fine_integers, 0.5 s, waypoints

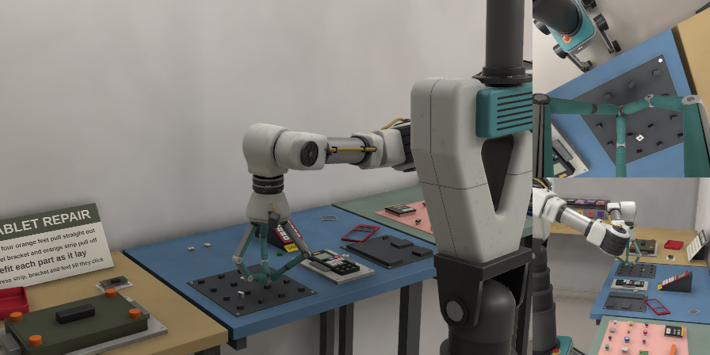R 426 99 11, 1 0 -100, 87 49 1, 9, tips 0 -11 167, 9 5 167, -10 6 168. Base. Camera -651 942 608, 76 -59 -26, -62 -79 -1
42596,9934,1098,15790,27104,124,904,0,-1061,16672,928,476,16737,-1027,564,16767,0,0,0

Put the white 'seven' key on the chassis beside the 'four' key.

41490,-5421,1091,16487,26724,1,626,0,-1026,16676,795,395,16682,-854,482,16701,3,8,2
